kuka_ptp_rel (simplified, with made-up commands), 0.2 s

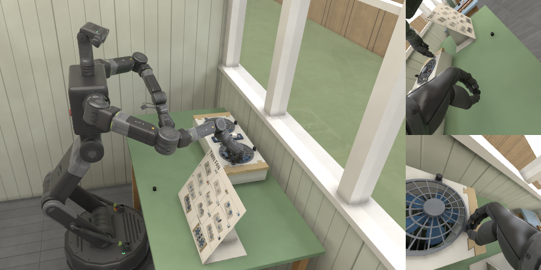R joints 75 34 -81 65 43 -68 69, 655 -297 928, 0 -1 -100, 87 -50 1, 7, tips 15 34 123, 25 59 125, 6 55 125, -10 43 56, -22 42 50. L joints 84 38 -110 114 72 -34 4, 363 30 893, 0 0 -100, -23 97 0, 9, tips 16 -36 124, 24 -60 125, 6 -59 125, -10 -43 56, -22 -42 51. Torso joints 350. Base. Camera 18 -1624 2006, 28 79 -54, 96 -29 6

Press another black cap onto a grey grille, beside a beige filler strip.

R: PTP_REL {A1 -0.12, A2 -0.03, A3 0.00, A4 -0.15, A5 -0.07, A6 0.19, A7 -0.01}
R: GRIP(0.0)
R: SET_thumb({thumb_x 1.1, thumb_y 1.1, thumb_z -0.1})
R: SET_index({index_x -1.2, index_y -1.4, index_z -0.8})
L: PTP_REL {A1 0.68, A2 -2.68, A3 3.51, A4 -5.47, A5 -1.91, A6 -3.52, A7 8.96}
L: GRIP(0.0)
L: SET_thumb({thumb_x 0.7, thumb_y -2.5, thumb_z -1.4})
L: SET_index({index_x -0.5, index_y 1.5, index_z -0.5})
L: SET_middle({middle_x -0.3, middle_y 2.6, middle_z -1.2})
